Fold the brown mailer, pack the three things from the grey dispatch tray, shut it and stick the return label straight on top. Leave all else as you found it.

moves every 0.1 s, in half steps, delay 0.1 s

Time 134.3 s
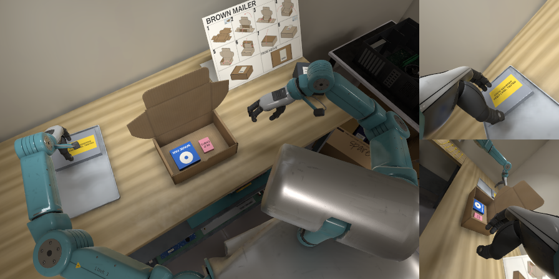C560 R537687377487599506401488493043t515518624i521576625m504575625e625677357 L374702360500600500539500408065t515493624i521414625m504414625e413660273

Lt500521497i500477493m500484497
Lt500534490i500469489m500472492
Lt499535484i500470487m500464486
Lt500524484i500477487m500474488
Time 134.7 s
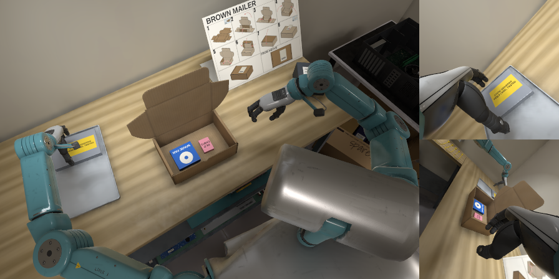C560 R537687377487599506401488493043t515518624i521576625m504575625e625677356 L374702360500600500539500408096t515519620i521388618m504393621e413660273

Lt500511490m500483490
Lt501504495
hold
L499506505t500498502i500504503m500504503
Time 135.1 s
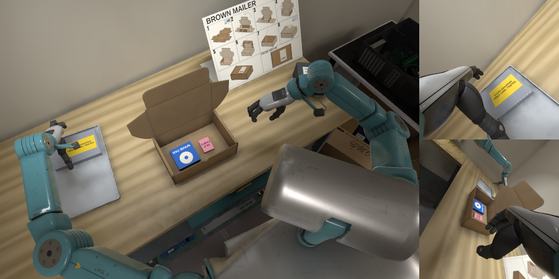C560 R537687377487599506401488493043t515518624i521576625m504575625e625677356 L374702360500600500539500408096t515536607i521371607m504370609e413660273

L487532526t500491507i500510508m500510508
L479558544t500491508i500502501m500501500
L484568540t500488507i500508504m500503501
L491562524t500500501i500503503m500503503
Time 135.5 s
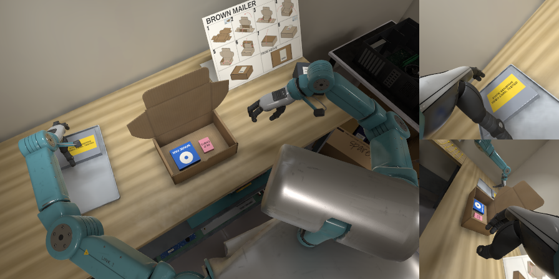C560 R537687377487599507401488493043t515518624i521576625m504575625e625677356 L372710366501600500539499408096t515528613i521376612m504375612e416661281

L496550505t500501499i500502502m500503503
L501536495t500503499i500501502m500503504
L505522488t500500501i500502501m500503502
L507512484t500499501i500502502
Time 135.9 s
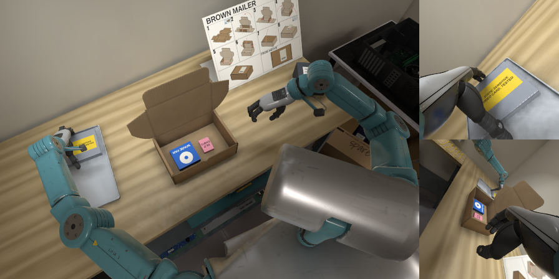C560 R537687377487599507401488493043t515518624i521576625m504575625e625677356 L371719367500600500539500408096t515528614i521379615m504378616e420665287

L505506488t500498501i500499500m500501500
Lt500492503i500507503m500504501
Lt500482507i499514505m500508502
Lt501480507i499517506m500510503
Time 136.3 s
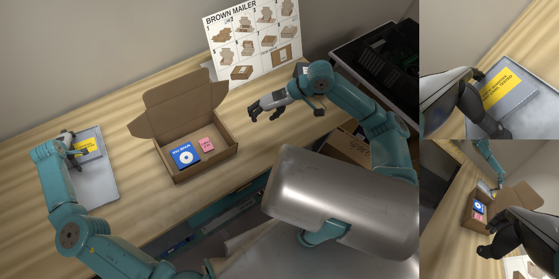C560 R537687377487599506401488493043t515518624i521576625m504575625e625677356 L372720365500600500539500408096t515523617i521382616m504382617e418666282

Lt500489504i500509504m500506502
Lt492511496i501507505m500507506
Lt486504498i501517505m500514504
Lt487502499i501519504
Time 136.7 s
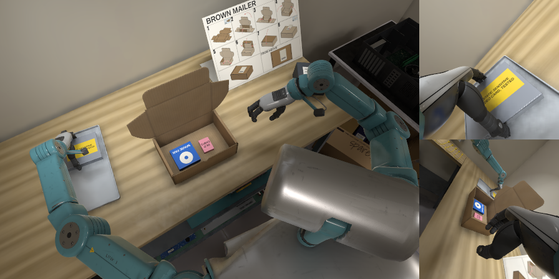C560 R537687377487599506401488493043t515518624i521576625m504575625e625677356 L372720365500600500539500408096t512520619i521390621m504390622e418666282

Lt493494502i500511502m500510502
Lt498495502
Lt501494503i499506501m499506501
Lt504495503i498505501
Lt505495503m498505500
